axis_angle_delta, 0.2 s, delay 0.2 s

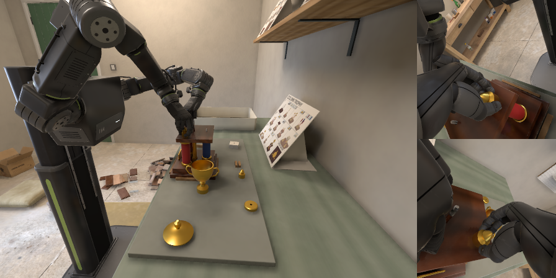R 433 -40 191, 0 0 -100, 79 -61 0, 15, tips 6 25 103, 20 54 105, 5 53 103, -9 35 47, -18 35 43. L 434 74 192, 0 0 -100, 46 89 0, 15, tips 19 -25 104, 21 -53 105, 4 -53 105, -8 -36 47, -18 -35 43. Base. Camera 567 -709 440, -6 93 -37, 100 6 0

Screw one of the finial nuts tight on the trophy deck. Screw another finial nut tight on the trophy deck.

right position: 0.1 0.0 0.1; rotation: -0.08 -0.06 -0.99 1.2; gripper: 0.0; thumb: 1.1 1.3 -0.4; index: -0.2 -0.6 -0.2; middle: 0.0 -0.4 -0.2; ring: 0.0 0.0 0.0; little: 0.1 -0.1 0.1
left position: 0.1 0.0 0.0; rotation: 0.15 0.05 -0.99 1.0; gripper: 0.1; thumb: -0.6 -1.4 -0.5; index: -0.2 0.7 -0.2; middle: 0.1 0.7 -0.3; ring: 0.0 0.1 0.1; little: 0.1 0.1 0.0
base: 0.0 0.0 0.0
